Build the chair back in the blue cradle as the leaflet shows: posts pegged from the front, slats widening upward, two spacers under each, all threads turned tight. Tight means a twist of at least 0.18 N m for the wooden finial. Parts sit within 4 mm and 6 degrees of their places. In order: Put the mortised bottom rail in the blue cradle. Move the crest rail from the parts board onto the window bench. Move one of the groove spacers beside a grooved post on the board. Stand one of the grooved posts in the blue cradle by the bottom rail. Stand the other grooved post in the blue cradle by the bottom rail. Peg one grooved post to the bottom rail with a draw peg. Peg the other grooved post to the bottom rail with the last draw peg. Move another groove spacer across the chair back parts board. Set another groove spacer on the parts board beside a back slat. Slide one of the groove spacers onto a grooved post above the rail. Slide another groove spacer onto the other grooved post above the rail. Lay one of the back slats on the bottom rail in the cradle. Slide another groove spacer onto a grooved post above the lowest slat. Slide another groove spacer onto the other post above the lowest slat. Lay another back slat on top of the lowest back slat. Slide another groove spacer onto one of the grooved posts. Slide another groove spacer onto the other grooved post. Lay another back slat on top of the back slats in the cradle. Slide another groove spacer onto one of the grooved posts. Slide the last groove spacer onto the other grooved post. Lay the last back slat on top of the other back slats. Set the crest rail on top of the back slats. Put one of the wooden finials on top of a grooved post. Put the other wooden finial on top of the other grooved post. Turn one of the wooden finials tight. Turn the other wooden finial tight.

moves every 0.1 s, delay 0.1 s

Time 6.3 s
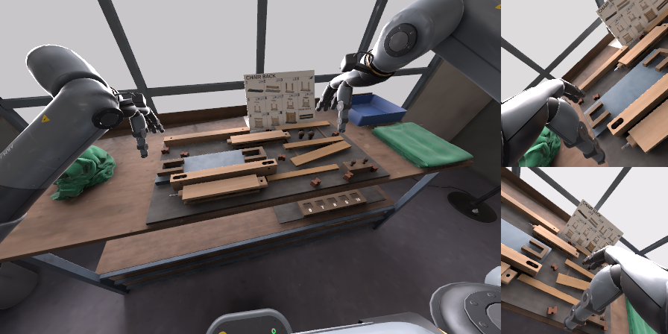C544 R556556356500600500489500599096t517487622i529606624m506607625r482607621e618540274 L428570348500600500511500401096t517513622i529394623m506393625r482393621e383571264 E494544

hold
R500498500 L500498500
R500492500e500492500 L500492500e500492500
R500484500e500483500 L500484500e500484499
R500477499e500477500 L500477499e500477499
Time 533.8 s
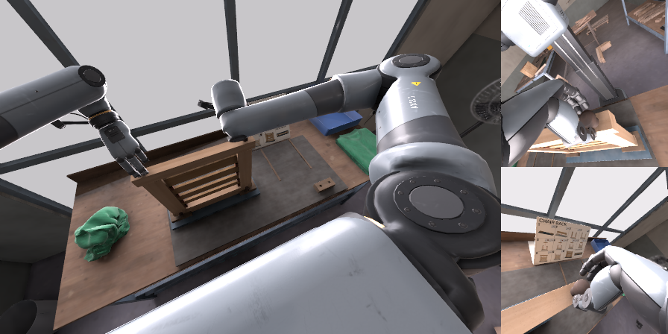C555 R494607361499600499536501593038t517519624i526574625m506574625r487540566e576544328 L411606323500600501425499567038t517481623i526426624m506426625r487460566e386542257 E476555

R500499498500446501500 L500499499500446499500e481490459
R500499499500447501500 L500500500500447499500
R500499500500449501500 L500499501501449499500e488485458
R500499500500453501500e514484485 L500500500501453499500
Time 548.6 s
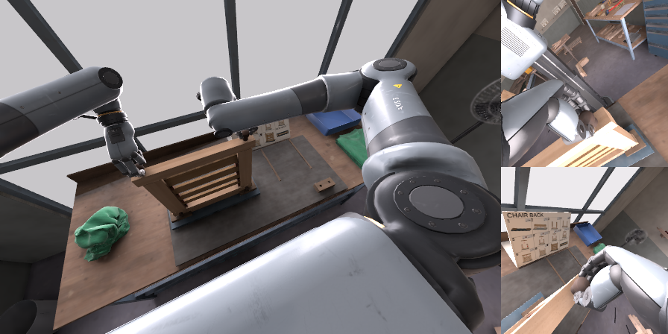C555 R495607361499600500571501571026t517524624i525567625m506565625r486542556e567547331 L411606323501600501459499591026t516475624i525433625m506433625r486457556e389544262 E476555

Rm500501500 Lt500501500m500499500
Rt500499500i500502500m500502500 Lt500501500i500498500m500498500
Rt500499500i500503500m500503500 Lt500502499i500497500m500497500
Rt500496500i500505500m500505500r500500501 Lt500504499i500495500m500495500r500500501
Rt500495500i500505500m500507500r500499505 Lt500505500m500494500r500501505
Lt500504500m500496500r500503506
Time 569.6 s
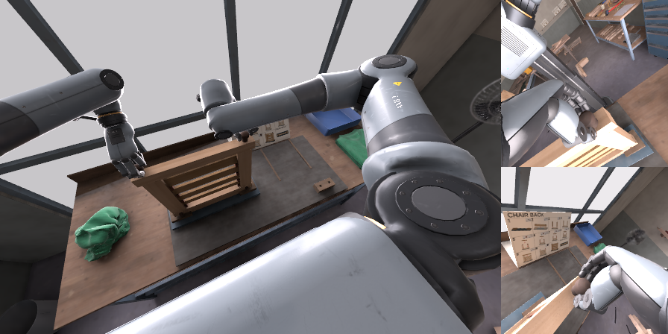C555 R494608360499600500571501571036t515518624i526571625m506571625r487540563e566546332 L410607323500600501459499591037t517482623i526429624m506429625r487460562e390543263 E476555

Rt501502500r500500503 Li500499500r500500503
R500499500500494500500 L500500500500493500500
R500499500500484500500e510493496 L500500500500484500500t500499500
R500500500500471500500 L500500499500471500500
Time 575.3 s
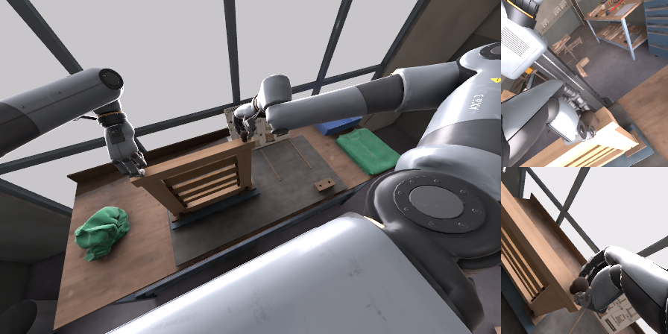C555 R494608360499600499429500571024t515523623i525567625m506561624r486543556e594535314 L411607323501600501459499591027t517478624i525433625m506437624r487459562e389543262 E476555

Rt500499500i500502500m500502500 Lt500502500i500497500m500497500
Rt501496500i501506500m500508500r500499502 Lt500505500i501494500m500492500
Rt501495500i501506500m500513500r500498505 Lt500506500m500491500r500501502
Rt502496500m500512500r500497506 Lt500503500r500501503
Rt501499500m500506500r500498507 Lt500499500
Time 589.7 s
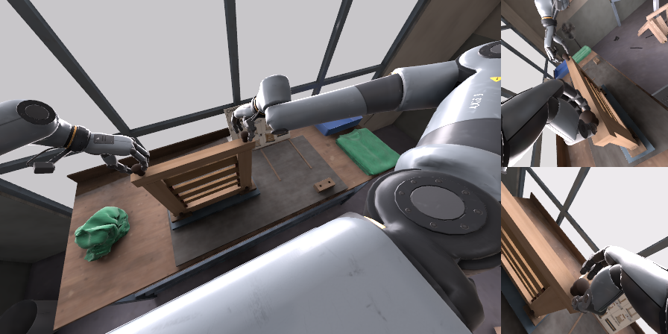C555 R494608359499600499430500571044t517516623i526577624m506577625r487540566e594535315 L410607324500600502409500458022t521475623i525435625m506438624r486458557e376536231 E476555

hold
hold
Lt496469489m500514494
Lt497484496i499509497m500507497
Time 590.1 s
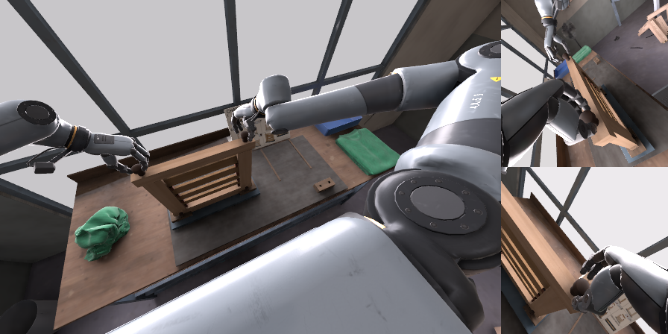C555 R494608360499600499430500571044t517516623i526577624m506577625r487540566e594535315 L410607324500600502409500458022t521475623i525435625m506438624r486457556e376536231 E476555

Lt501500500i500501500m500501500
Lt500501500i500499500m500499500
Lt500501500i500499500m500498500
Lt499501500i500498500m500498500
Lt499502500i500497500m500498500
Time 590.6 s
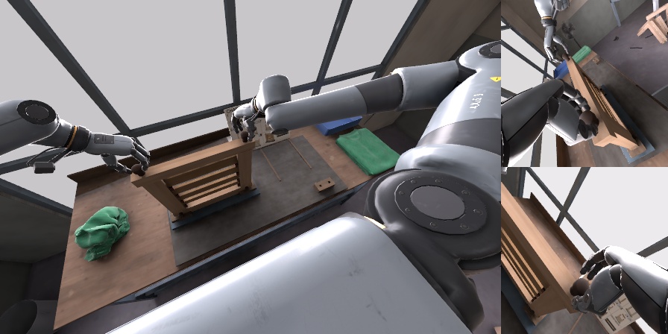C555 R494608360499600499430500571044t517516623i526577624m506577625r487540566e594535315 L410607324500600502409500459026t522477624i525433625m506436625r486457556e376536231 E476555

Lt498506500i501493500m500490500r500501504
Lt497505500m500489500r500502506
Lt497502500r500502508
Lt498499500m500498500
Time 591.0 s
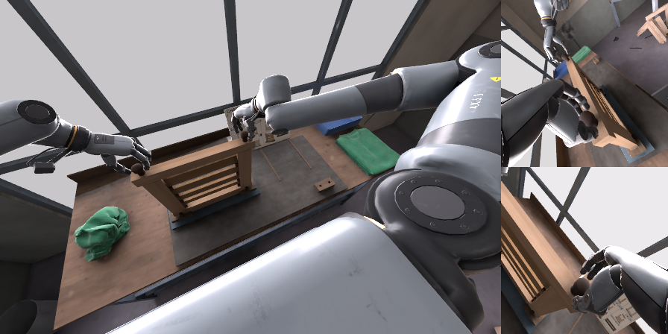C555 R494608360499600499430500571044t517516623i526577624m506577625r487540566e594535315 L410607324500600502409500459038t520482624i526427625m506428625r487459560e376536231 E476555

L500500500500495500500t498498500r500500504
L500500500500484500500
L500500500500477500500e500487486
L499499499500474500500r500500501
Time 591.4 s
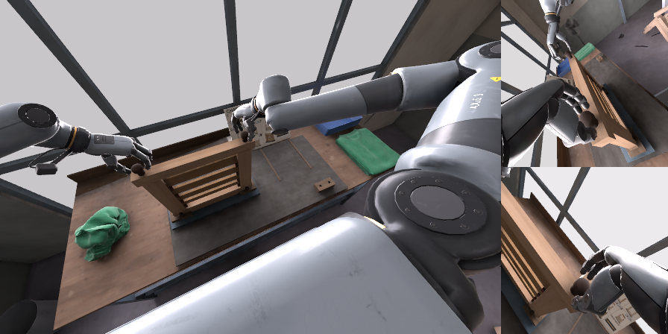C555 R494608359499600499430500571044t517516623i526577624m506577625r487540566e594535315 L411607324500600501414500450039t517481624i526426625m506426625r487460566e376535229 E476555

L500499499500480500500
L501500500500490500500
hold
hold
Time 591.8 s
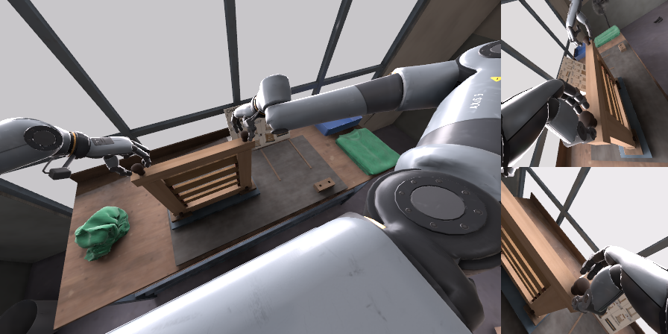C555 R494607360499600499430500571044t517516623i526577624m506577625r487540566e594535315 L410607324499600501431500428038t517481624i526426625m506426625r487460567e376531225 E476555

hold
R500500500
Lt500497500i500503500m500503500
L500499498t500495500i500505500m500505500
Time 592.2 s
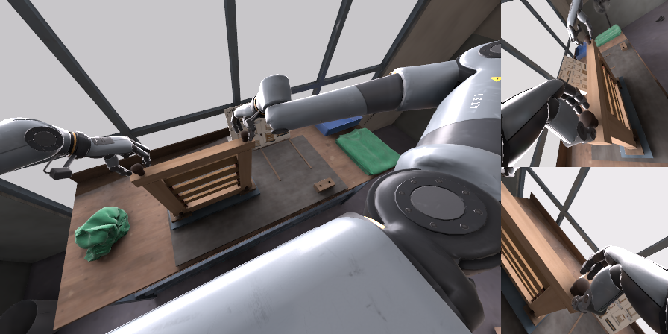C555 R494608360499600499430500571044t517516623i526577624m506577625r487540566e594534315 L410607324499600501431500428038t517481624i526426625m506426625r487460567e376531225 E476555

Lt500495500i500505500m500505500
Lt500495500i499505500m500505500
Lt500501500i499505500m500505500
Lt500501500i499505500m500505500
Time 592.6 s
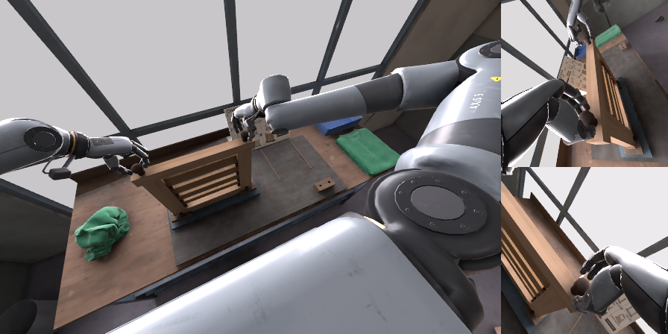C555 R494608360499600499430500571044t517516623i526577624m506577625r487540566e594535315 L410607324499600501431500428029t517476624i526431625m506431625r487460567e376531225 E476555

Li500501500m500505500
Lt501486497i500506498m500504498r500500499
Lt503473492i499511496m500509495r500500497
Lt503471491i499512496m500510495
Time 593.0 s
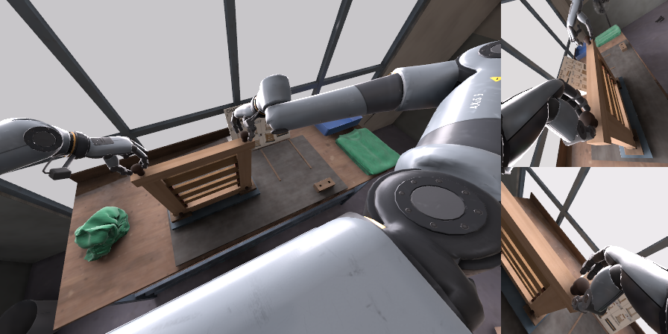C555 R494608360499600499430500571044t517516623i526577624m506577625r487540566e594535315 L410607324499600501431500428026t516477624i525434625m506435625r487460567e376531225 E476555

Lt503476493i499511497m500509496r500500497
Lt503475492i499513496m500511495r500500497
Lt504472491i499514496m500513495r500500497
Lt504473491m500512495r500500497
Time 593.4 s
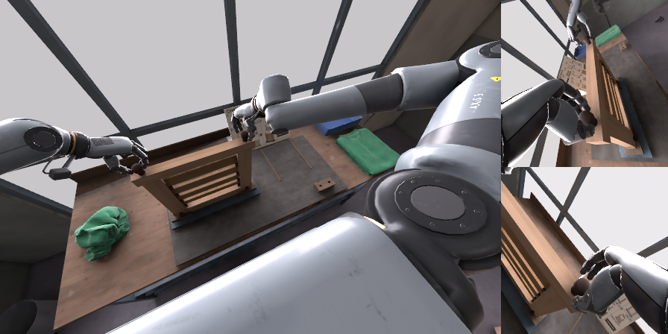C555 R494608360499600499430500571044t517516623i526577624m506577625r487540566e594535315 L410607324499600501431500428023t516474623i525434624m506434624r487459563e376531225 E476555

Lt503477493i499512497m500510496r500500497
Lt504475492m500511496
L501499500500502500500t504472490i499514495m500513495r500499497
L501500500500511500500t504469488i499516494m500514494
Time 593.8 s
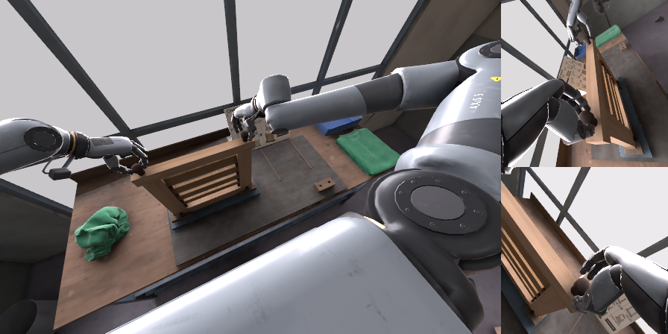C555 R494608360499600499430500571044t517516623i526577624m506577625r487540566e594535315 L410607324499600501431500428023t516474623i525434625m506434624r487459559e376531225 E476555

L500500500500520500500t504470489i499515495
L501499500500525500500t502476492i499513496m500511495r500499499
L502499500500525500500t501473491i499515496m500512495
L502499500500516500500t499470489i499517495m500513495r500499499
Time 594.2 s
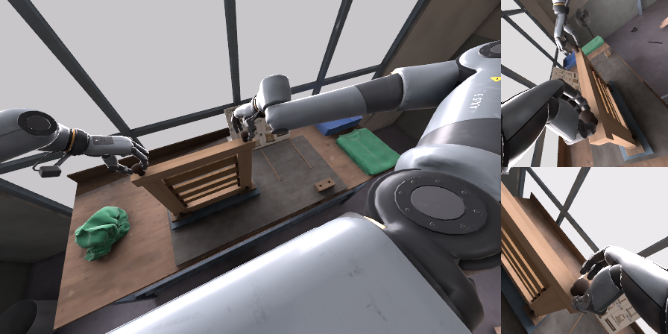C555 R494608360499600499430500571044t517516623i526577624m506577625r487540566e594535315 L410607323499600501415500447022t520473623i525434624m506436624r487458557e376534229 E476555

Lt498468488i499517494m500513495
hold
Lt496468488
hold
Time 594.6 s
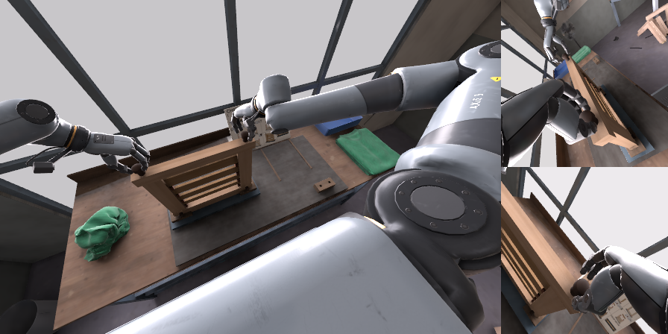C555 R494608360499600499430500571044t517516623i526577624m506577625r487540566e595535315 L411607323500600501409500458022t522473623i525434625m506436624r486457556e376535231 E476555

hold
hold
Lt495468487
hold
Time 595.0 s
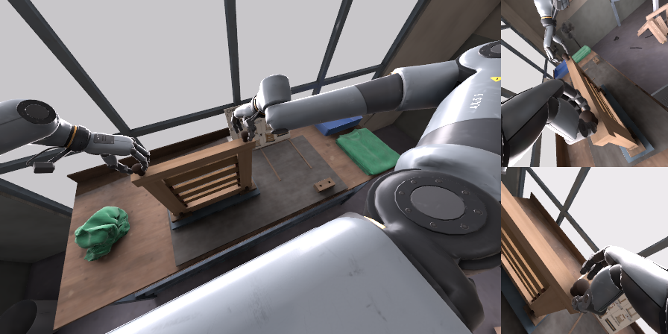C555 R494608360499600499430500571044t517516623i526577624m506577625r487540566e595535315 L411607323499600501409500458022t522473623i525434625m506436624r486457556e376535231 E476555

Rt500497500i500503500m500503500 Lt497483495i499509497m500506497
Lt501500500i500500501m500501500
Lt501501500i500499500m500499500
Lt500501500i500498500m500499500
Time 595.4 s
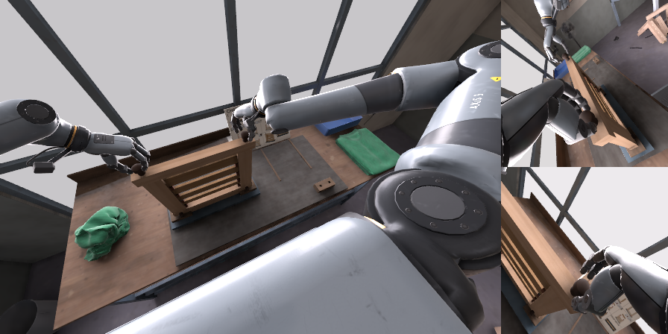C555 R494608360499600499430500571048t517514623i526579624m506579625r487540566e595535315 L411607323499600501409500458023t521474624i525434625m506436624r486457556e376535232 E476555

Lt500501500m500498500
L500500500t500501500i500497500m500497500
Lt498506500i501492500m500490500r500501504
Lt496512499i501488500m500487500r500501505
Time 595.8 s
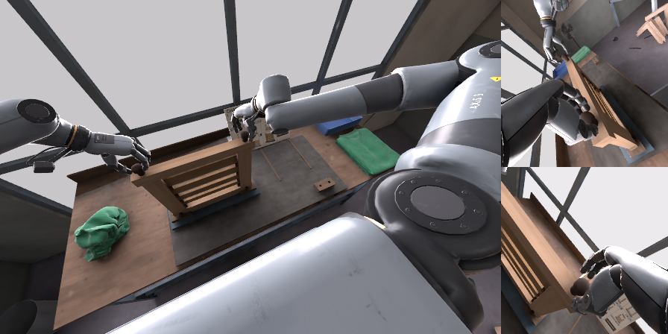C555 R494608360499600499430500571050t517514623i527580624m506580625r487540566e594535315 L411607324500600501409500459029t522478624i525432625m506433624r486457556e376535232 E476555

Lt496510499r500501505
Lt497505500r500501506
Lt499500500r500501505
Lr500501504
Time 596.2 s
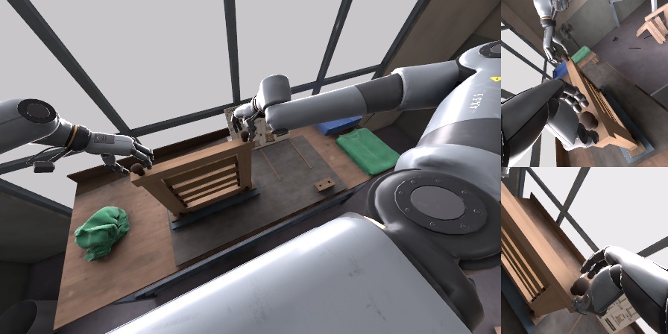C555 R494608360499600499430500571050t517514623i527580624m506580625r487540566e594535315 L411607324499600501409500459051t518488623i527420625m506421624r487459562e376535232 E476555

hold
Lt499499500r500500501
Lr500500501
hold
R500497500 L500497500
R500491500 L500491500
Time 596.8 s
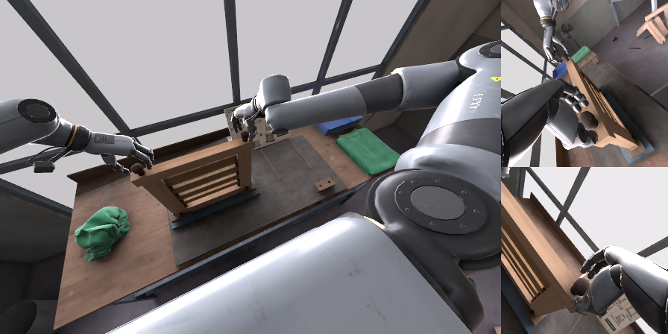C555 R494608360499600499430500571050t517514623i527580624m506580625r487540566e594535315 L411607324499600501409500459050t517486623i527420625m506420624r487460567e376535232 E476555

R500483499 L500483499
R500476499 L500476499
R500475499 L500475499
R500479499 L500480500e501492497
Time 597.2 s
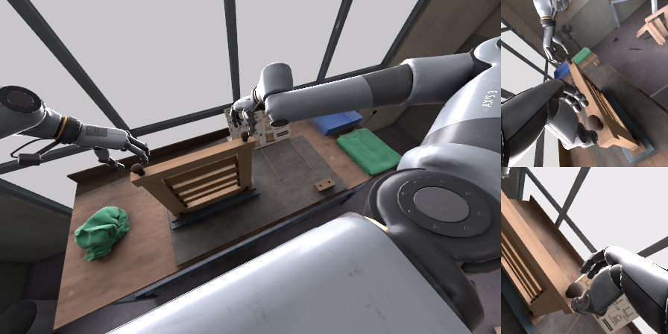C555 R494600360499600500430500571050t517513623i527580624m506580625r487540566e595532313 L411599323499600501409500459050t517486623i527420625m506420624r487460567e376533230 E476555

R505486500499499499500 L497487496500499500500e501491495
R513493500499497496500 L491492490500497501500
R523496500500494493500 L483497481500495502500
R534497498499491490500 L476498471500493503500
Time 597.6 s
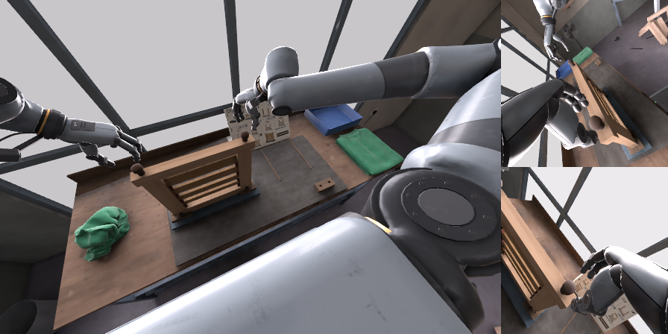C555 R498595359503600499427503569050t517513623i527580624m506580625r487540566e597529311 L408594320498600502410499456050t517486623i527420625m506420624r487460567e376530227 E476555

R542499497499488489500 L471500463499491504500
R546502496498487489500 L469502460499490505500
R548506497498486490500 L468506461500490505500
R549509499498486492500 L468509462500490504500
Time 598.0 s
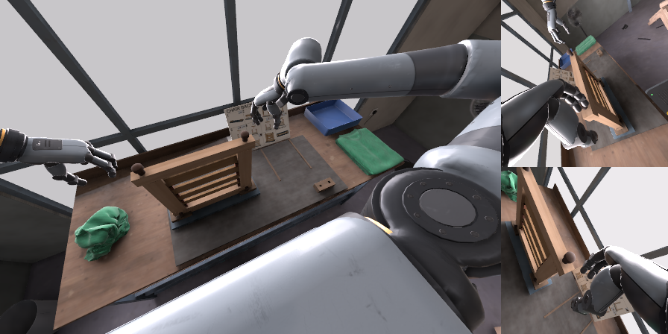C555 R516595359519598500418516555050t517513623i527580624m506580625r487540566e603526303 L395594305492600501417494445050t517486623i527420625m506420624r487460567e377527211 E476555

R549512500498486494500 L468512463499491504500
R549513499498485496500 L468514463499491505500
R549513498499485498500 L468515463499490505500
R549514497500485499500 L469514462500490504500
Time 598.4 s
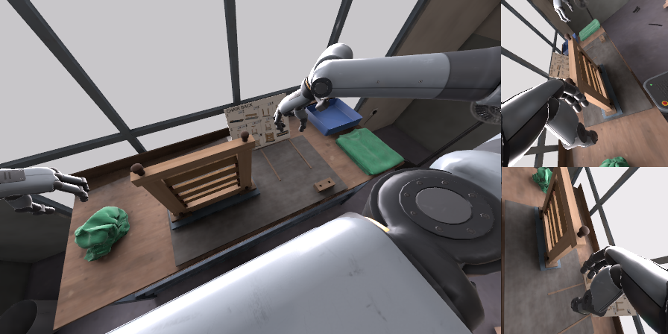C555 R537600358526597502409523535050t517513623i527580624m506580625r487540566e609525292 L381600289485599499426488433050t517486623i527420625m506420624r487460567e381525193 E476555

R547513497501485501500 L470513462500490504500
R546512497502486502500e507501479 L470513464499491504500
R540509499502488503500e507503481 L474511470499492504500
R530507500502490503500 L480508478499494503500e509500485
